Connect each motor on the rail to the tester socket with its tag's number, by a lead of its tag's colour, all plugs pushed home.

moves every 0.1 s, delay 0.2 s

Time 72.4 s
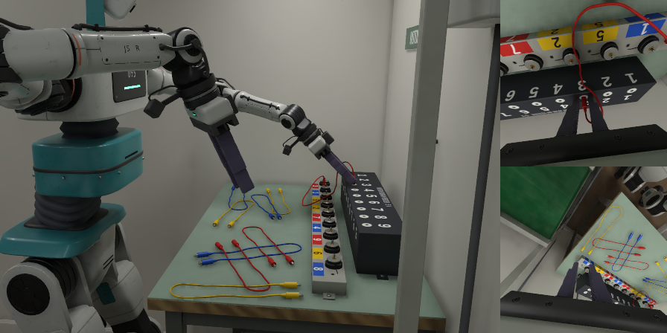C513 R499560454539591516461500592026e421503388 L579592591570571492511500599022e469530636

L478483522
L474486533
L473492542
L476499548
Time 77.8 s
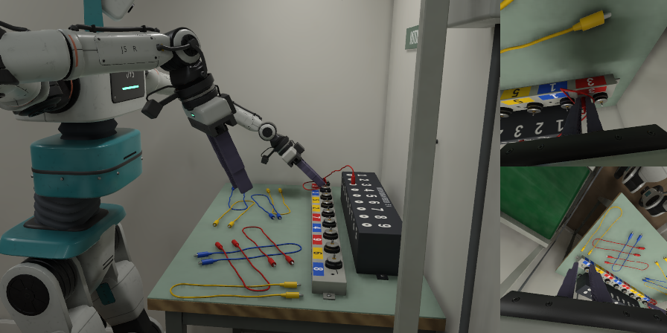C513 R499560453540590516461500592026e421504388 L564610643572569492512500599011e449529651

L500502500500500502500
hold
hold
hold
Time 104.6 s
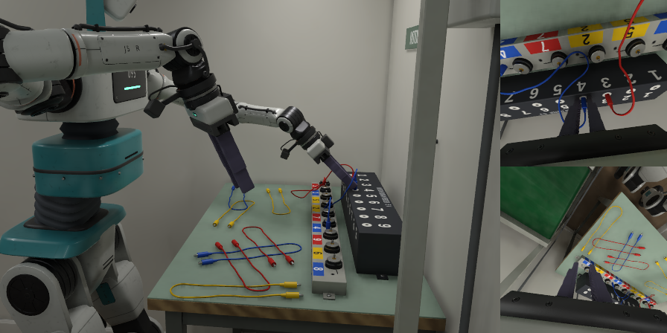C513 R499560454539590516461500592026e421504388 L577592576570571492512500599021e471542629

L490492505501500501500
L480487513508503503500
L472486522517506505500
L469491530524509509500
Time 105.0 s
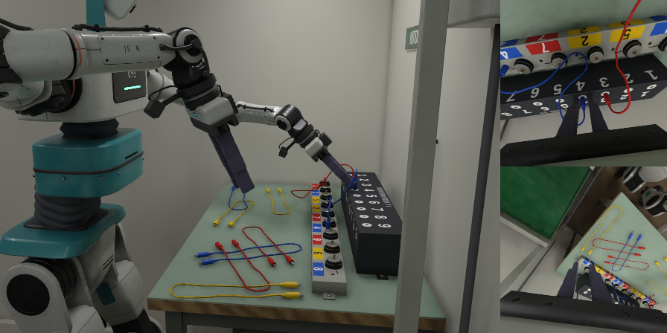C513 R499560454539591516461500592026e421504388 L573590578570571493512498599021e469539633

L468497536529512513500
L468502540531514516500
L469506542531515517500
L470509542529515519500
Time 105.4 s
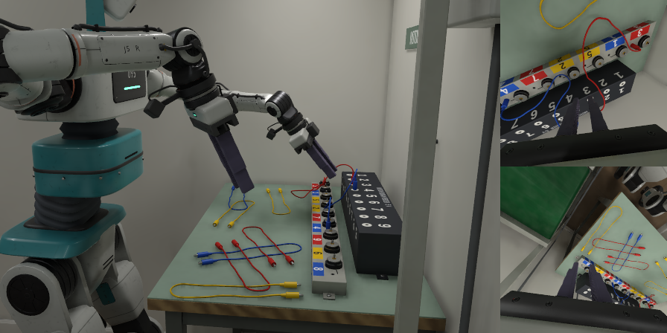C513 R499560454539591516461500592026e421504388 L560586592559580512530465589021e467532638

L472510543528515521500
L473513543526515523500
L474515542524514525500e504493498
L475516542522514526500
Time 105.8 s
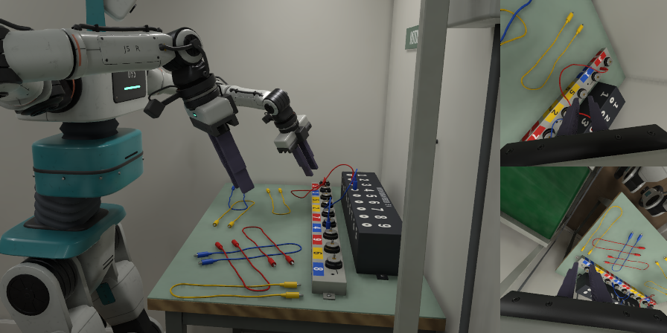C513 R499560454539591516461500592026e421504388 L547590611540584537562446557021e466529639

L477517540520514526500
L479518536517512525500
L483518532514511524500
L486518527510509521500
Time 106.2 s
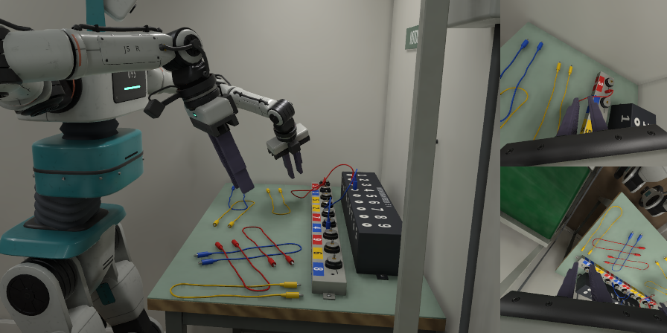C513 R499560454539590516461500592026e421504388 L536598629517580557589463525021e468528637

L489517522508507518500
L492515517506505515500
L495513511505504511500
L498510506503503507500
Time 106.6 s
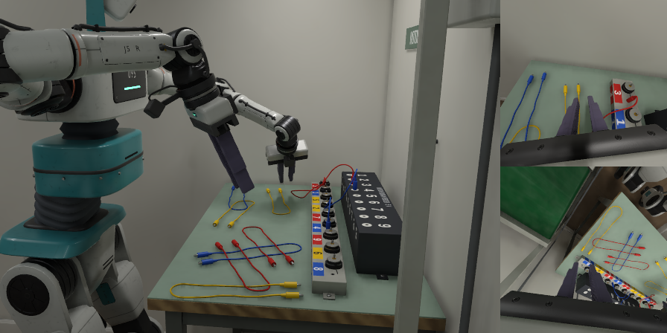C513 R499560454539590516461500592026e421504388 L530605640501574568599490510021e471531634

L500506503501502504500
hold
L500501500
L500500499500500500500
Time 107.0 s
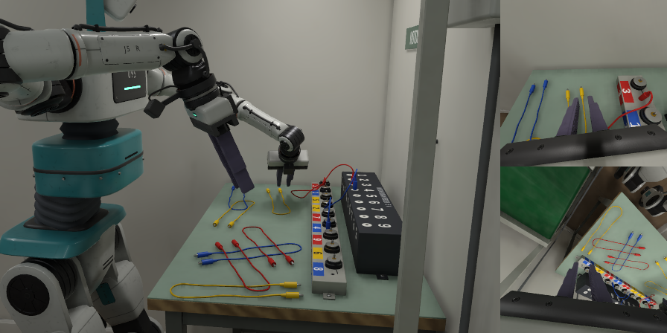C513 R499560454539591516461500592026e421504388 L529609643496571570600500506021e472533632

hold
L500500500
L499501504
L499502508
L498504514
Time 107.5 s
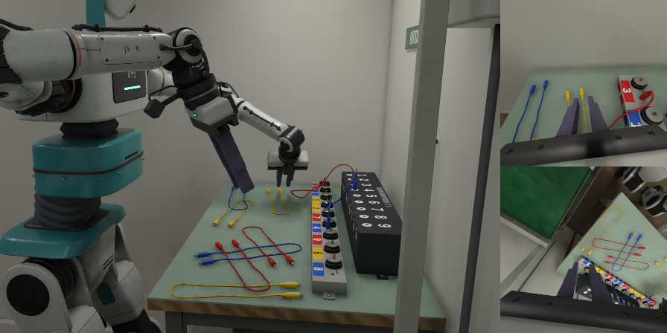C513 R499560454539591516461500592026e421504388 L529609643496571570600500506021e472533632

L497507518501499500500
L497511519
L498513516
L498512512
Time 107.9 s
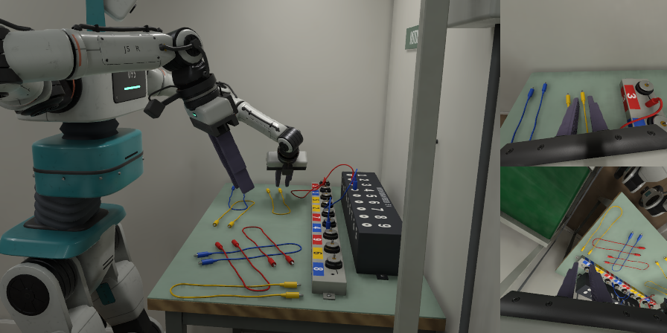C513 R499560454539590516461500592026e421504388 L528612649495571571600500507021e470534634

L499511508
L499508504
L500505501
hold
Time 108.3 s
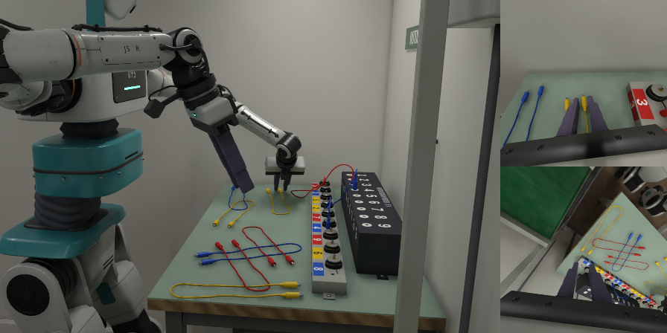C513 R499560454539590516461500592026e421504388 L527617654495570571600500507021e469535634

L500501500500499500500
hold
hold
L500500500500500500478
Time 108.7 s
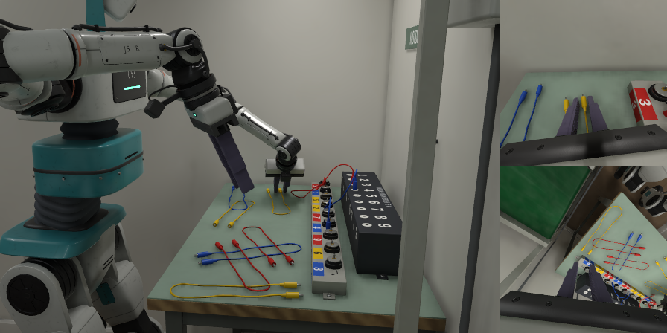C513 R499560454539591516461500592026e421504388 L527618654495570571600500507021e470536634

hold
hold
hold
hold
hold
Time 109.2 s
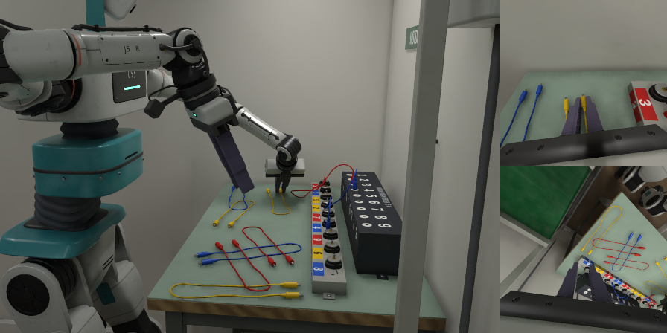C513 R499560454539591516461500592026e421504388 L527618654495570571600500507011e470536634

L500499500
L501494498499500498500
L502489496498499495500
L504484490495495488500e491487513
L507480483492492480500e487485517
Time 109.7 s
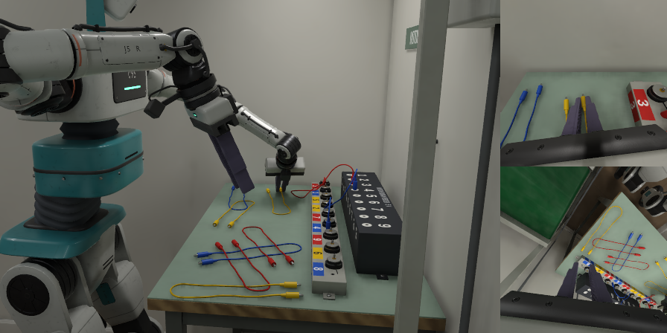C513 R499560454539591516461500592026e421504388 L528616654497572570600497508010e468534635

L510480476488490475500
L514481471485488473500
L516484467483487473500
L516486466482486473500
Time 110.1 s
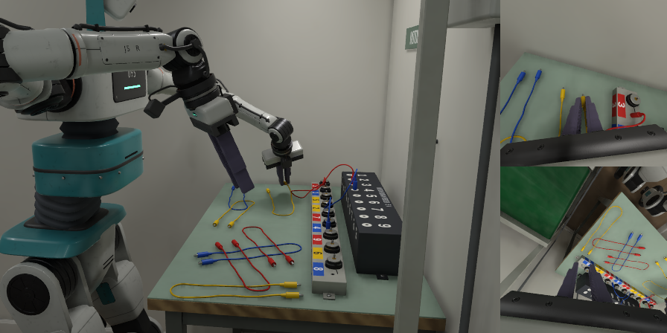C513 R499560454539591516461500592026e421503388 L532607643515580558590465526010e462529643

L517488465480486475500
L518490465478486476500
L518492465476485478500
L518493464475486480500
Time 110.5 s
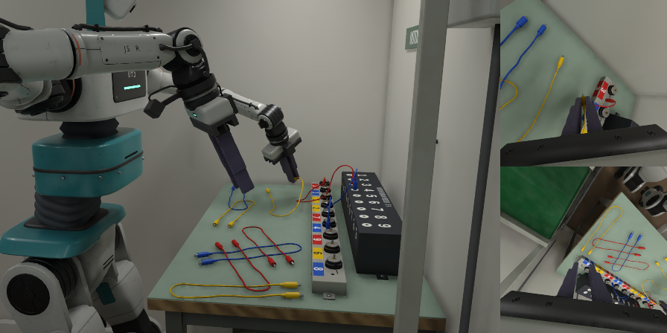C513 R499560454539591516461500592026e421503388 L540601628538584538563446557010e456528647

L520495465474486481500
L520498466473487483500e494503503
L519500469474489486500e497503501
L518502474476490489500
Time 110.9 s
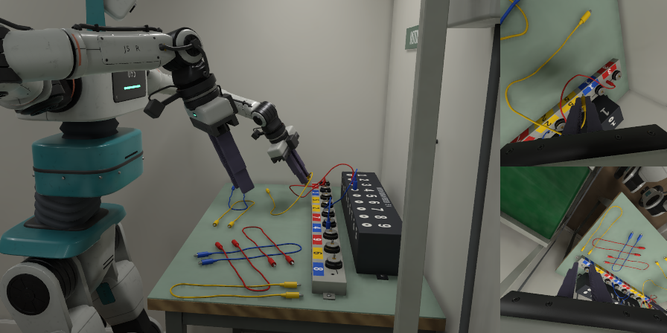C513 R499560454539591516461500592026e421503388 L547599614554582519536458583010e454530648

L517505479479491491500
L515506483482493493500
L513507488486495494500
L510507493489496496500
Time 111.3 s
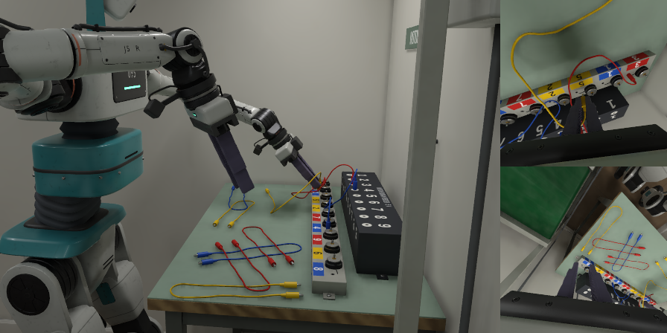C513 R499560454539591516461500592026e421503388 L556601603566575498516488598010e453533648

L506506497492498498500
L504504499495499499500
hold
hold
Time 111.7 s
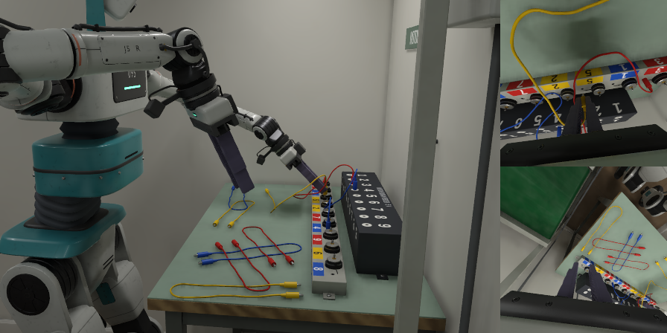C513 R499560454539591516461500592026e421503388 L559603601570571492512499599010e453535647

hold
hold
L500503500
L500505500500500499500
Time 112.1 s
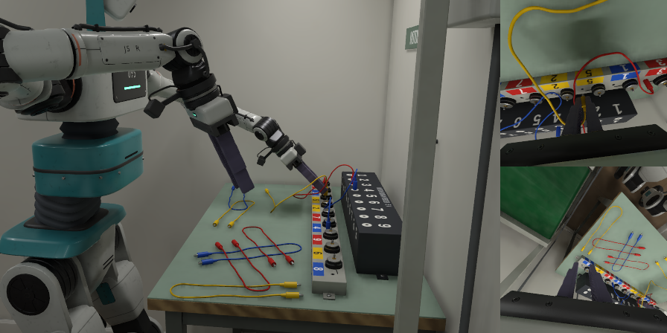C513 R499560454539591516461500592026e421503388 L559603601570571492512500599010e452535647

L499507500
L499508500
L500509500
L499509500500500501500
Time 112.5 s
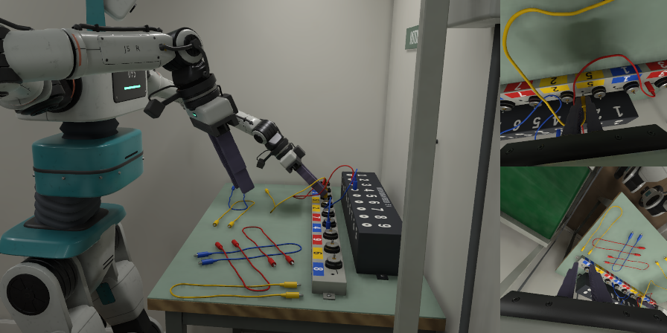C513 R499560454539591516461500592026e421503388 L559606601570570492512500599010e452536647

L498510500
L497514501501500502500
L497518501
L496521502500500503500
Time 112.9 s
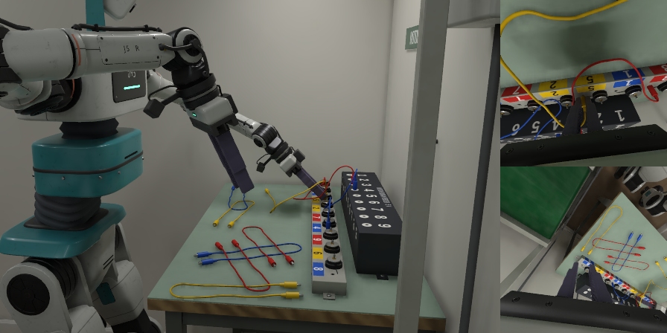C513 R499560454539590516461500592026e421503388 L559608601571570492512500599010e452538646

L495520502
hold
L497513501
L498506501501499504500
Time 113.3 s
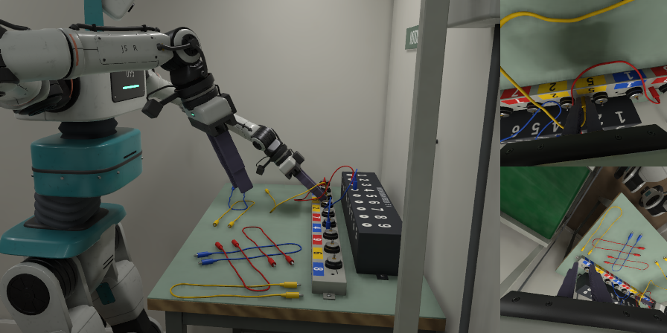C513 R499560454540590516461500592026e421503388 L559609601572569491512500599010e452539646

L499503500
L499501500500500501500
L499500500
L499500500500500501500
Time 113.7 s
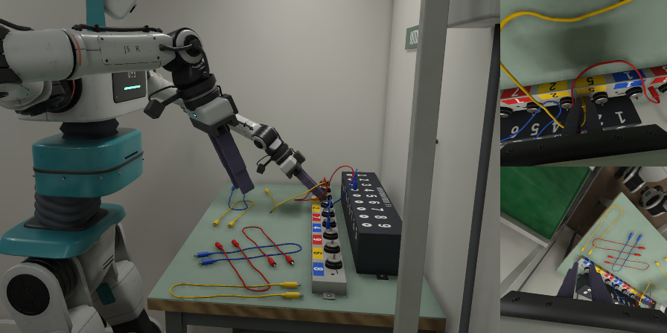C513 R499560454539591516461500592026e421504388 L559609601571570492512500599010e453539646

hold
hold
L499500500500500500512
hold
hold
